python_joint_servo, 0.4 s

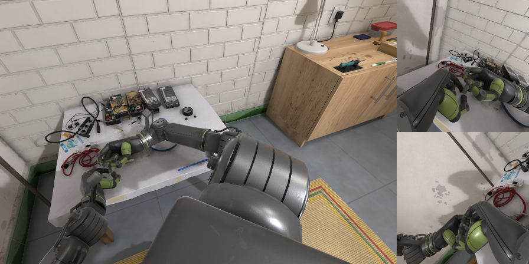R joints 11 48 -15 71 142 -70 -11, 446 -280 91, -20 98 -3, 98 20 -4, 1, tips 19 34 106, 20 55 108, 6 45 63, -11 44 56, -22 42 51. L joints 52 -7 -90 74 -6 -39 134, 448 -295 47, 3 -84 -55, -100 -1 -4, 1, tips 18 -34 107, 19 -56 108, 6 -45 63, -10 -43 56, -22 -42 51. Torso joints 9. Camera 52 -76 584, 28 -65 -70, -92 -40 0
right.servo_j([0.200, 0.837, -0.257, 1.231, 2.478, -1.216, -0.197])
right.gripper.move(0.001)
right.move_thumb(0.019, 0.034, 0.106)
right.move_index(0.020, 0.055, 0.108)
right.move_middle(0.006, 0.045, 0.063)
right.move_ring(-0.011, 0.044, 0.056)
right.move_little(-0.022, 0.042, 0.051)
left.servo_j([0.902, -0.119, -1.562, 1.293, -0.098, -0.685, 2.334])
left.gripper.move(0.001)
left.move_thumb(0.018, -0.034, 0.107)
left.move_index(0.019, -0.056, 0.108)
left.move_middle(0.006, -0.045, 0.063)
left.move_ring(-0.010, -0.043, 0.056)
left.move_little(-0.022, -0.042, 0.051)
torso.move(0.009)

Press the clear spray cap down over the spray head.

right.servo_j([0.200, 0.830, -0.258, 1.220, 2.475, -1.222, -0.205])
right.gripper.move(0.000)
right.move_thumb(0.020, 0.043, 0.102)
right.move_index(0.021, 0.047, 0.103)
right.move_ring(-0.010, 0.043, 0.056)
left.servo_j([0.900, -0.120, -1.563, 1.290, -0.101, -0.683, 2.335])
left.gripper.move(0.000)
left.move_thumb(0.017, -0.044, 0.102)
left.move_index(0.021, -0.047, 0.103)
left.move_little(-0.021, -0.042, 0.051)
